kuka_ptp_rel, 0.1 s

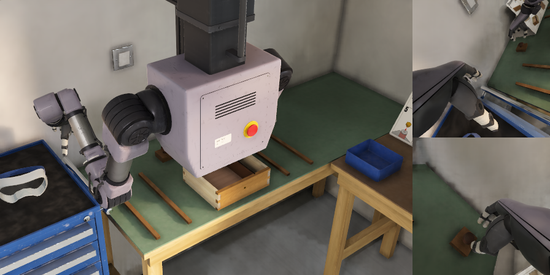R joints 22 -5 72 2 -58 -10, 609 -214 101, 0 0 -100, 99 17 0, 44, tips 15 17 124, 23 77 126, 5 76 125, -11 40 66, -27 38 60. L joints 21 -1 111 20 -100 -26, 531 206 279, 0 0 -100, -82 57 0, 96, tips 15 12 123, 26 -106 124, 5 -106 126, -16 -107 122, -39 -99 105. Torso joints 575. Base. Camera -938 711 1281, 67 -49 -55, -59 -81 1

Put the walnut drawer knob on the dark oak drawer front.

R: PTP_REL {A1 0.02, A2 0.20, A3 -2.25, A4 0.65, A5 2.10, A6 -0.78}
R: GRIP(43.8)
